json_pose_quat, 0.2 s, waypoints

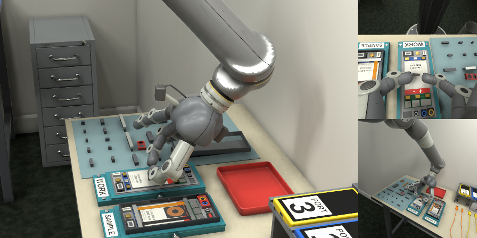R 476 -327 38, -59 23 -78, 30 95 5, 18, tips 0 -22 158, 30 124 157, 0 19 160, -30 125 157. Base. Camera 130 -1182 590, 38 81 -44, 91 -42 1
{"arm": {"position": [0.476, -0.327, 0.038], "rotation": [0.325, -0.136, -0.933, -0.076], "gripper": 0.018, "thumb": [0.000, -0.022, 0.158], "index": [0.030, 0.124, 0.157], "middle": [0.000, 0.019, 0.160], "ring": [-0.030, 0.125, 0.157]}, "base": [0.000, 0.000, 0.000]}

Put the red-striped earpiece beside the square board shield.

{"arm": {"position": [0.475, -0.327, 0.036], "rotation": [0.328, -0.136, -0.932, -0.075], "index": [0.030, 0.125, 0.156], "middle": [0.000, 0.018, 0.160], "ring": [-0.030, 0.124, 0.157]}, "base": [0.001, 0.000, 0.000]}
